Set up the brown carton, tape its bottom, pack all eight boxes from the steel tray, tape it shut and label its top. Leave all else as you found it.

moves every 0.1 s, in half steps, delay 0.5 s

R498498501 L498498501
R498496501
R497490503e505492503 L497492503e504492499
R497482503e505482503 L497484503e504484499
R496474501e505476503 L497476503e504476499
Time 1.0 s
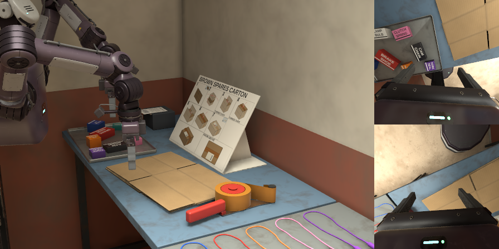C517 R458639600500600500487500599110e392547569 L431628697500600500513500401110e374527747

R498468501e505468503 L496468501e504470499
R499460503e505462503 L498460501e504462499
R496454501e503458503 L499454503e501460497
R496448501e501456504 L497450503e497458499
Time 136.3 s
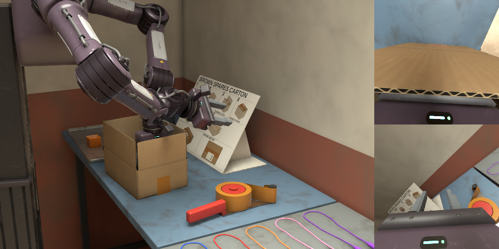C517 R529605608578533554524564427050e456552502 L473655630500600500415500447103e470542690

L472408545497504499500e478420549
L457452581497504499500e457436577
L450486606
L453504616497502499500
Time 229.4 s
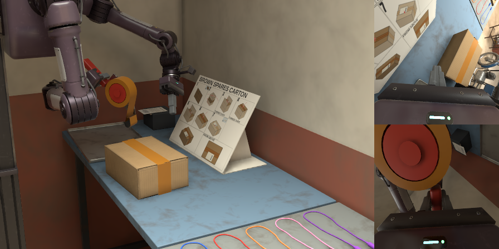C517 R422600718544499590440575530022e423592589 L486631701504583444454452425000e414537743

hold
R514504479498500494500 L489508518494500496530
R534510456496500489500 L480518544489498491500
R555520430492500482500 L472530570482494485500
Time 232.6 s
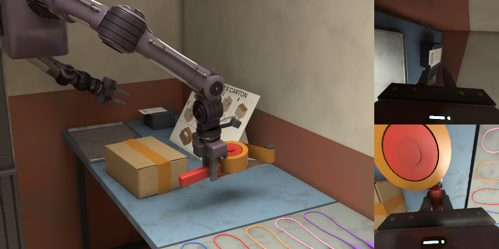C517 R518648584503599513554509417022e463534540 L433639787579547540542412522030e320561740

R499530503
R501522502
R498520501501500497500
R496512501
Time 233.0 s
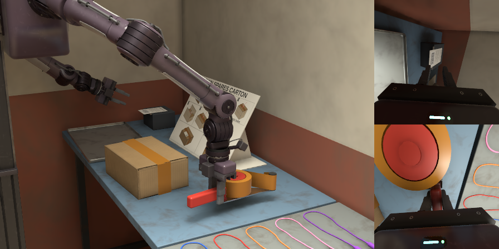C517 R520664580499600499561500420022e471544554 L433639787579547540542412522030e320561740

hold
hold
hold
hold
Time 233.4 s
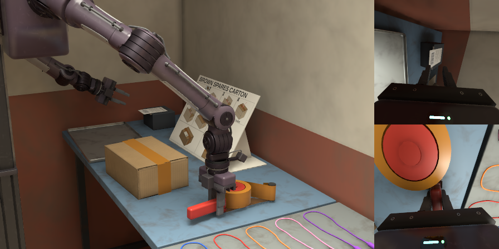C517 R520672580499600499561500420022e471549559 L433639787579547540542412521030e320561740

hold
L498498501
L501498502
hold
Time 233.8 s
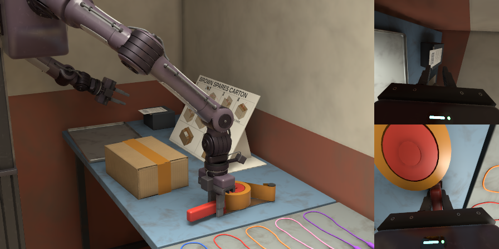C517 R520673580500600500561500420022e471550560 L433639787579547540542412521030e320561740

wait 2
R499502498500500500528 L514520504
L530544509500502500500
L539556511
L541554510500502500500
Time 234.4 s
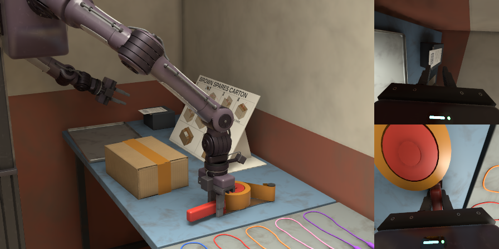C517 R520673580500600500561500421022e471550560 L433639788579547540542412522030e321561740

L540540508
R497496499 L537524511
R496476499 L530512514
R497454499 L523504514
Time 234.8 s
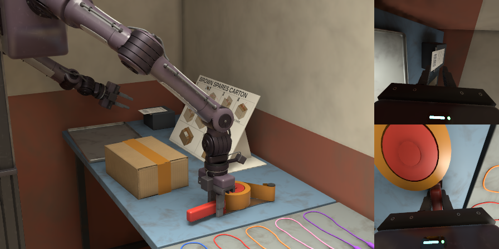C517 R520673580500600500561500421022e471550560 L438645789579547540542412521030e325566739

R498436501 L513500506
R498426501
R497436499 L498498501
R497454499
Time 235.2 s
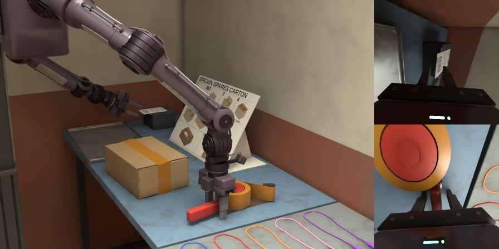C517 R520672580499600500561500421050e471550560 L447654792579547539542412521030e337575736

R499476503
hold
hold
hold
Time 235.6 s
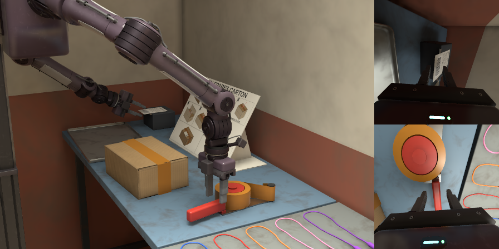C517 R520658580500600500561500421050e470543552 L450654793579547539542412521030e341576737

hold
hold
hold
R498498501 L496498499
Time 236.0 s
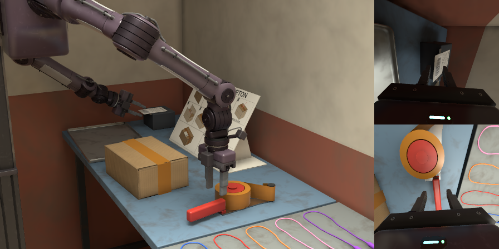C517 R520654580500600500561500420050e469540550 L450654793579547539542412521030e341576737

hold
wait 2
R485490518501514502494 L498498501500500500494
R472480538503532503500
R461472555506550506500
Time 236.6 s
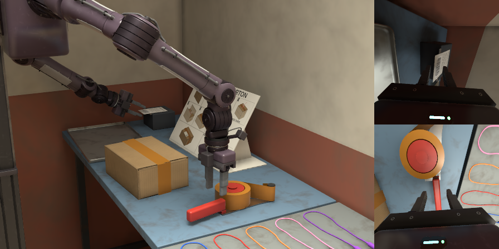C517 R520654580500600500561500421050e469540550 L450654793579547539542412521030e341576737

R452464568509564508494
R447460576507572510494
R445458578506576513494
R445456578507578515494
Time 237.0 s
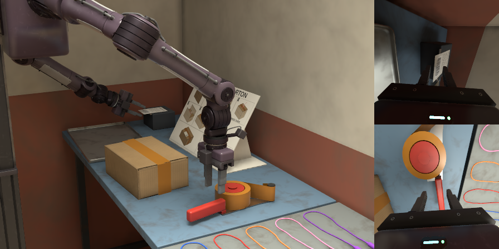C517 R518653583499600500554501416050e469540549 L450654793579547539542412521030e341576737

R443456579505578517495
R443456577504576518500e504502505 L499498498500500500494
R445458576504576518500e507502508 L499496498
R445460570502572518500 L500482500500502500494
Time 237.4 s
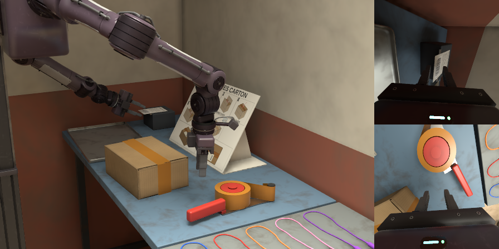C517 R508645599494600508507508401035e467539547 L449654794579547539542412521030e341576737

R447464565502566518500 L501466502e490484516
R458472551501550516500 L503460501500500500496e488482516
R468480538502534512500 L503460501e487484512
R483488520502518506500 L504454501500500500497e487484512
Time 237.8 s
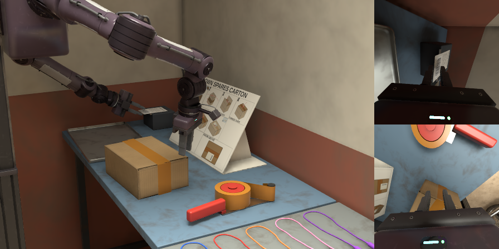C517 R496635616490598516450509414030e467539547 L450654793579547539542412521018e341576737

L507446502e488480514
L508442504e488478516
L509438503e489476518
L510434505e490476520
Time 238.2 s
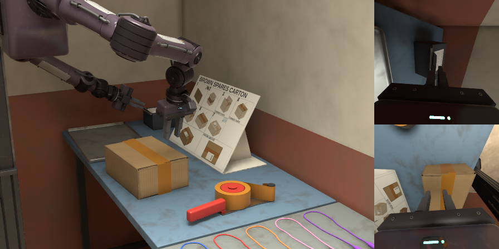C517 R486628630486596523417501444030e468540548 L450647794579547538542412521006e338573739

L511436501501500497500e490478516
R497498499 L511448488504502486500e492494501
L511462469509504474500e491514480
L511478436512506467500e490532463
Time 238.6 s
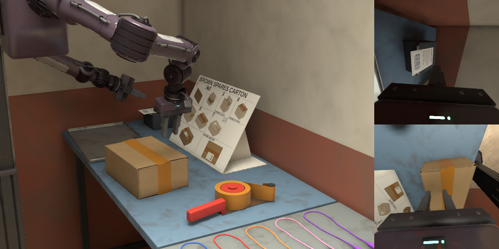C517 R485628631486596524414500448030e468541549 L452636795579547538542412521000e334568742

L514486407516510465500
L515490396516514470500
L517490394515516476500
L517492396515518482500
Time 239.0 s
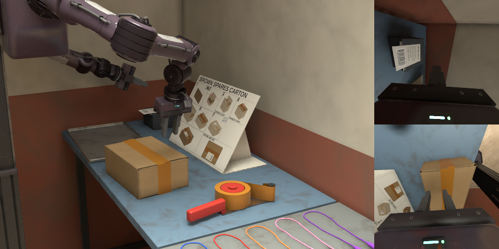C517 R485628631486596524414500448030e468541549 L455623794583541539536409519000e331564745

L515494396517520488500e506512486
L515492395517524493500
L515492395515526495500
L515494395516526499500
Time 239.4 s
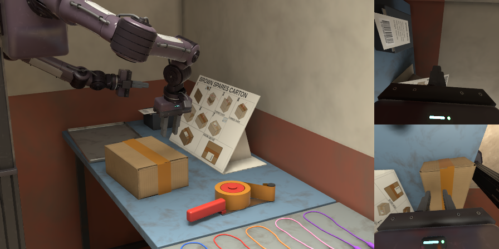C517 R485628631486596524414500448030e468541549 L458620774593516534515401506000e329571736

L516494392516528503500
L516496392515530508500
L515496395516534512500e516488531
L512496393515536514500e520484538
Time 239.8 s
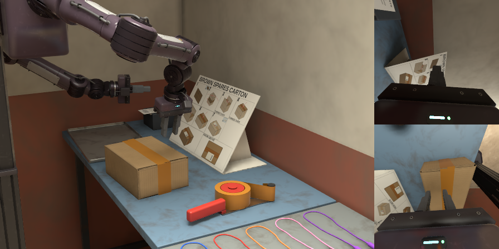C517 R485628631486596524414500448030e468541549 L462619751598505519507401492000e329574732

L512500393514538519500
L510502392511542522500
L507502391509542522500
L506504389506544525500
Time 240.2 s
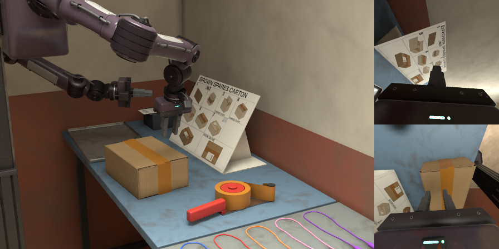C517 R485628631486596524414500448030e468541549 L466618727600508498507403479000e330574733

L505506389503546528500
L501506392498544528500
L499508393495544529500
L499510393492542528500
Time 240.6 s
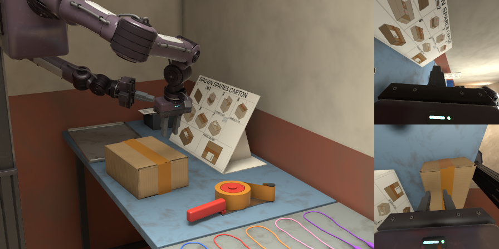C517 R485628631486596524414500448030e468541549 L468618703593523471512407466000e335571740

L499508398491536526500e596518484
L497506417492526521500
L497504444494518514500
L497502472
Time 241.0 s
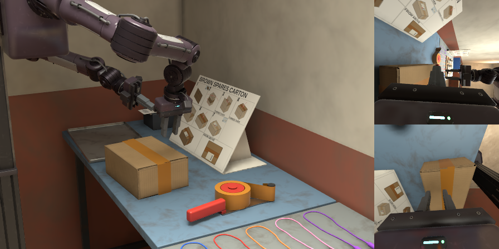C517 R485628631486596524414500448030e468541549 L469620678572540443518410460000e348573743

hold
L496498501
hold
hold
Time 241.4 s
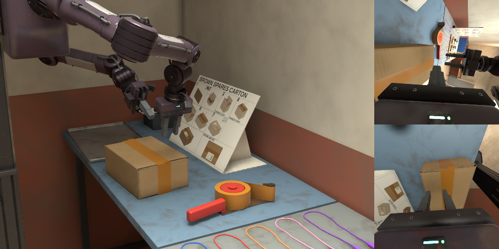C517 R485628631486596524414500448030e468541549 L469622658548547426524412460000e366577740

hold
hold
R499500503 L501500502
hold
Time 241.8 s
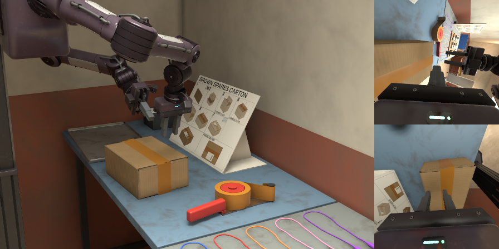C517 R485628631486596524414500448030e468541549 L469622656546547425524412460000e369578738

hold
hold
L491502526500498494530
L487506557500496487500
L486512586502490480500
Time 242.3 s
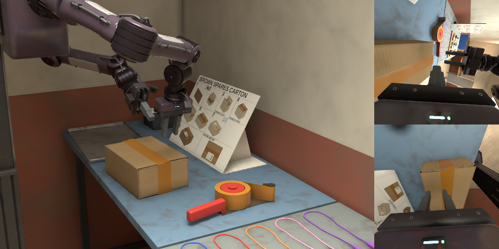C517 R485628631486596524414500448030e468541549 L470622656546547425524412460000e369578738

L484516608503482476500
L483520619502476474500
L486520620500470475500e435480512
R497498499 L487522617497466478500
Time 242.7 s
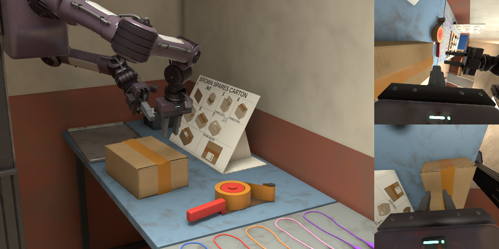C517 R485628631486596524414500448030e468541549 L470623658547546425523411460000e368577739

L485522618495464483500
L481522619491460486500
L478522621490458488500
L471520620488458495500
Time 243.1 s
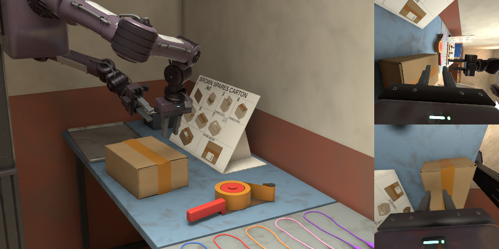C517 R485628631486596524415500448030e468541549 L467626681563538433513409460030e353573744

L467516620485458499500
L461516620484456501500e467498481
L455514617483456505500
L450510614482458510500
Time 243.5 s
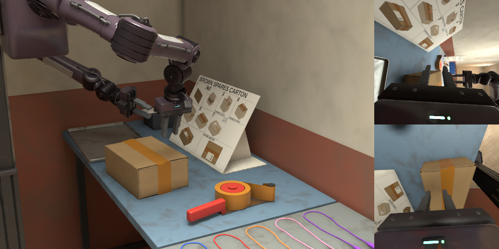C517 R485628631486596524414500448030e468541549 L464631707584526452510406467030e341570743

L445508612485458511500
L441506611485456513500
L437504611487456517500e470478497
L437508611490456520500e476476503
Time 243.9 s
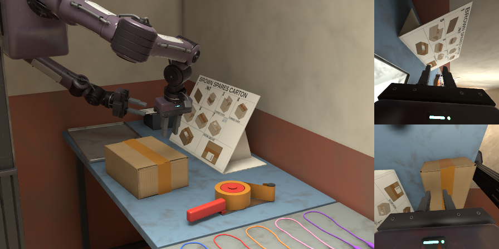C517 R485628631486596524414500448030e468541549 L457635734595521479517403482030e332570739

L444516608492456521500e488488502
L475532588495462518500e515518495
L507550563499472515500e541542491
L527552538499484511500
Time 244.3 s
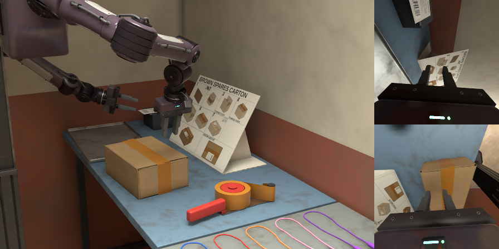C517 R485628631486596524414500448030e468541549 L445638760596529507529404501030e323567736

L531540517
L518520505
L504506499
hold
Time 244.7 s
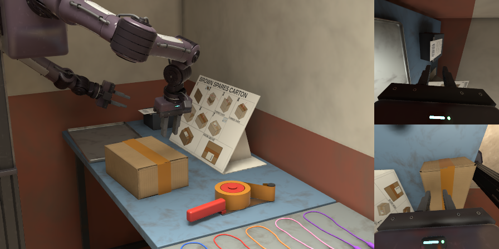C517 R485628631486596524414500448030e468541549 L435642783584543533540410518030e321565736

hold
hold
hold
L499498498
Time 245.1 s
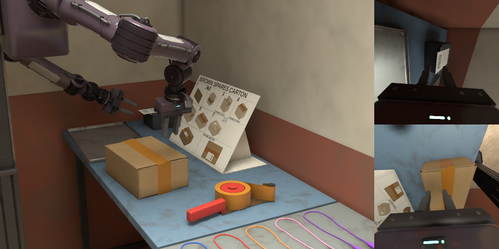C517 R485628632486596524414500448030e468541549 L441651789579547539542412521030e330572735

L499498496
hold
hold
hold
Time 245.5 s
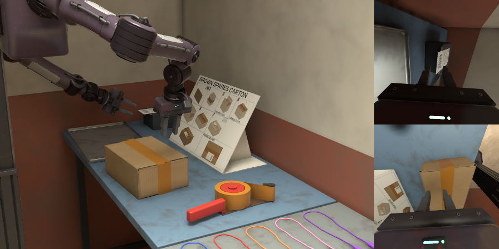C517 R485628631486596524414500448030e468541549 L440651789579547539542412521030e330573735

L514508506
L527518512
L530516514
L527508512
L525502511
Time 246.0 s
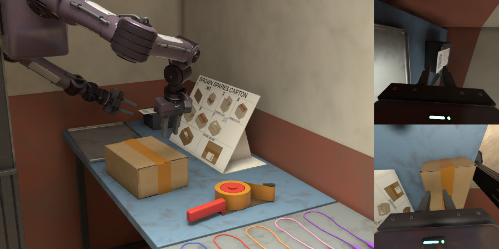C517 R485628631486596524414500448030e468541549 L440651789579547539543412521030e330573735

L521498512
L513498506
hold
hold
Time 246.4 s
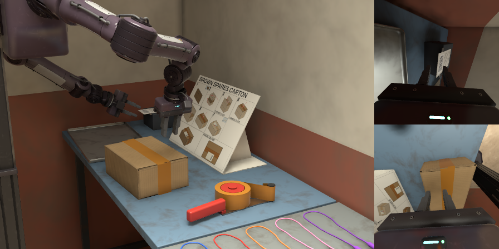C517 R485628631486596524414500448030e468541549 L445654791579547539542412521030e336576735

hold
hold
hold
L496498499
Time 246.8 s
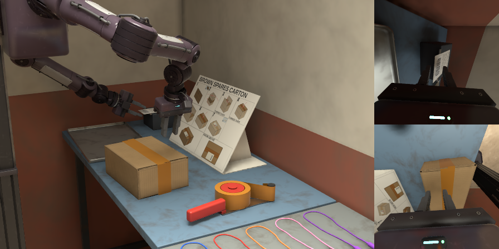C517 R485628631486596524414500448030e468541549 L450655794579547539542412521030e341577735

hold
hold
hold
L499496498500500500494
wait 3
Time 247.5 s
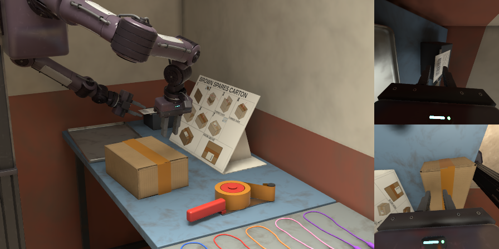C517 R485628631486596524414500448030e468541549 L450655794579547539543412521030e341577735

L497500499499500498494
hold
L500498500502500499494
hold
L497498499500500500495
